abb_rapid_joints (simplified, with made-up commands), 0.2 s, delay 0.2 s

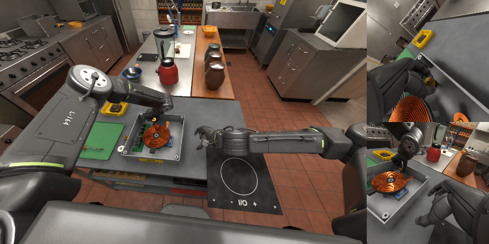R joints 78 46 -104 135 27 -57 107, 403 -25 153, -6 43 -90, 99 16 1, 40, tips 12 3 105, 13 75 105, 5 36 62, -8 34 55, -17 33 50. L joints 95 18 -136 76 80 -76 142, 571 226 61, 0 0 -100, -20 -98 0, 17, tips 13 -25 104, 20 -53 105, 6 -55 105, -9 -36 47, -18 -35 43. Torso joints 819. Base. Head 6 51. Camera 129 7 623, 62 6 -78, 10 -99 0
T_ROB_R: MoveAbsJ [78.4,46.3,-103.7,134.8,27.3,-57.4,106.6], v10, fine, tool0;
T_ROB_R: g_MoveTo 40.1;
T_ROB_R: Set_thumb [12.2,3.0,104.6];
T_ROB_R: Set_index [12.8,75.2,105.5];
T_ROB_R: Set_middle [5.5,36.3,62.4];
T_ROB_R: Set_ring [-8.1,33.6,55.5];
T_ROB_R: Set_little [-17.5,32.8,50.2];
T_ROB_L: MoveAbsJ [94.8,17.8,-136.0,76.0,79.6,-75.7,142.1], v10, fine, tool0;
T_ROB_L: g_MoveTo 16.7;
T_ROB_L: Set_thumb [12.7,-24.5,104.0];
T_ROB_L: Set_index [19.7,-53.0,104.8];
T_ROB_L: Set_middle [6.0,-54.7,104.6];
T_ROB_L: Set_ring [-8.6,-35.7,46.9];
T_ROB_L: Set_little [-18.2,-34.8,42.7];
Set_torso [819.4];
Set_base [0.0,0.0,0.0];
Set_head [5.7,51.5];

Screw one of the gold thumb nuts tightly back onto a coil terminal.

T_ROB_R: MoveAbsJ [78.3,46.2,-103.7,134.6,27.2,-57.3,106.6], v10, fine, tool0;
T_ROB_R: g_MoveTo 39.8;
T_ROB_R: Set_thumb [12.4,3.6,104.2];
T_ROB_R: Set_index [12.8,75.4,105.5];
T_ROB_R: Set_middle [5.5,36.3,61.9];
T_ROB_R: Set_ring [-8.5,33.6,55.3];
T_ROB_R: Set_little [-17.2,32.8,50.3];
T_ROB_L: MoveAbsJ [96.9,27.8,-136.0,91.3,56.0,-63.3,126.8], v400, fine, tool0;
T_ROB_L: g_MoveTo 1.7;
T_ROB_L: Set_thumb [15.6,-44.6,96.9];
T_ROB_L: Set_index [18.1,-43.6,101.7];
T_ROB_L: Set_middle [5.4,-44.0,100.1];
T_ROB_L: Set_ring [-8.7,-35.9,46.6];
T_ROB_L: Set_little [-17.9,-34.8,42.7];
Set_torso [820.2];
Set_base [0.0,-0.1,0.0];
